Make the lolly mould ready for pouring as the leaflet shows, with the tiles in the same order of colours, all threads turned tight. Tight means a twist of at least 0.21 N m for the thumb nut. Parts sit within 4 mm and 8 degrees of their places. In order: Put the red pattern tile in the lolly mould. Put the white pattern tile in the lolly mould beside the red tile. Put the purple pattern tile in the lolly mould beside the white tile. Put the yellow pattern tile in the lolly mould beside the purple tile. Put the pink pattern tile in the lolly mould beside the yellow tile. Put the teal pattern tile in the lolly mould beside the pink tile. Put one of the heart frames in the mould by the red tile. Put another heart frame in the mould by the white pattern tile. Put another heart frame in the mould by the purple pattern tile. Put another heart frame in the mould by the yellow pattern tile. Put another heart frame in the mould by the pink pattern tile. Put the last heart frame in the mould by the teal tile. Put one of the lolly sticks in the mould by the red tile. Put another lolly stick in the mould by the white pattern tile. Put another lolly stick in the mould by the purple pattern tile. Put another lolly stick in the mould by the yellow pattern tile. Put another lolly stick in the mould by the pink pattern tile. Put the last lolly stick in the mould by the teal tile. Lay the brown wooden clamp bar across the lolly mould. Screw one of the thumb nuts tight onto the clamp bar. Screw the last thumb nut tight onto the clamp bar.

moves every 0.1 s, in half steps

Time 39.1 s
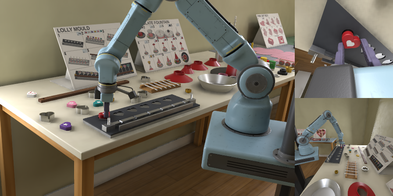C520 R473625532499600500494500600038e521507531

R500508500
R500508500
R500506500
R500504500
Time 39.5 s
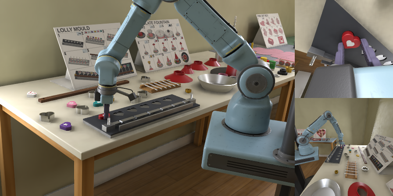C520 R473626532499600500494500600038e520508531

hold
hold
R500500500500500500510
R500500500500500500508
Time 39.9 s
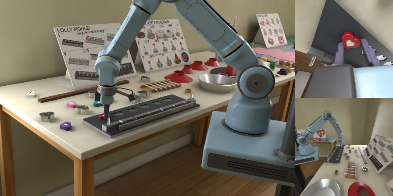C520 R473627532499600500494500600040e520509531

hold
hold
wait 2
R500496498
R500490496
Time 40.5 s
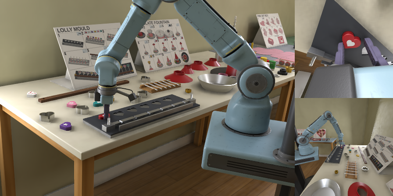C520 R473626531499600500494500600046e520508531

R500478496
R498468504500498500500
R488468535500492500500
R478474570500486502489
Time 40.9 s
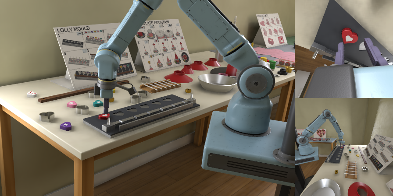C520 R472621534499600500492500600046e523506533

R470482597500478502500
R467490611500472502500
R462498614498468504500
R462500616498466504500
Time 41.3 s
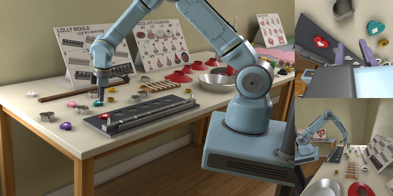C520 R464618557497600499472500596035e524510549

R464500615500466504500
R464500615500466504500
R464502617497466506500
R464502615497466506500
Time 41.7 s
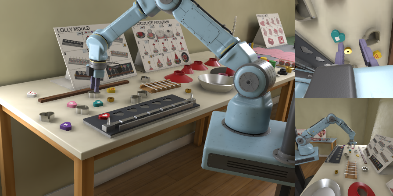C520 R456618582495600497448500585035e524522566

R465502611498468504500
R465506607500472502500
R471514595500478502500
R475520580500484502500
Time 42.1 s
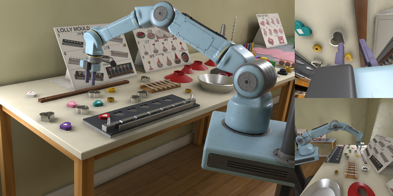C520 R449619603494600495433500574035e521540576

R482522550500492502500
R491522525500496502500
R497512508
hold
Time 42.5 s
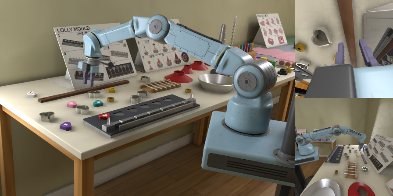C520 R446624613494600493428500570035e518550579

hold
hold
hold
R500514502
R500526502
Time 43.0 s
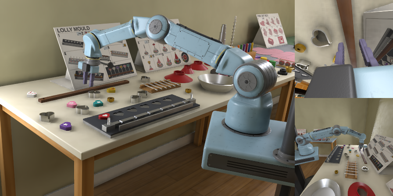C520 R446624613494600494428500570035e518551579

R498528502
R498522502
R498514502
R498508502
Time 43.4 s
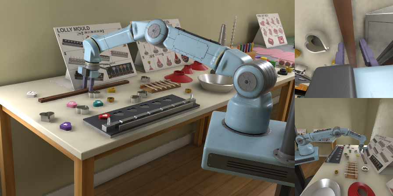C520 R445629613494600494428500570035e517554579

R498504502
hold
hold
R500498500500500500465
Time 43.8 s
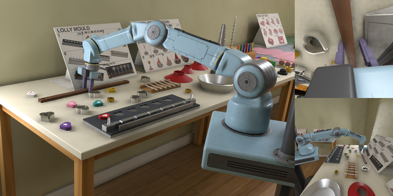C520 R445630613494600494428500570035e517555579

hold
R500500500
hold
hold
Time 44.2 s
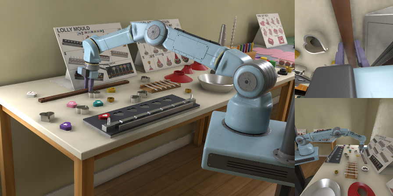C520 R445630613494600494428500570023e517555579

hold
hold
hold
R500480500
R500458500502502500500
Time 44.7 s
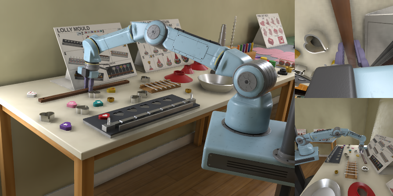C520 R445629613494600493428500570023e517554579

R498448500506512503500
R496452500512522503500
R494454497516528504500
R489456493517530506500
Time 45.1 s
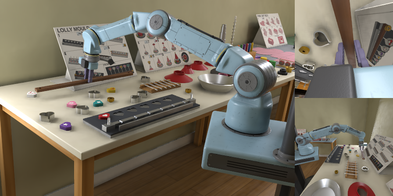C520 R444618613491600503439492579023e518543576

R483466488518532504500
R478476481518534502500
R473490477520532502500
R473500477518530502500
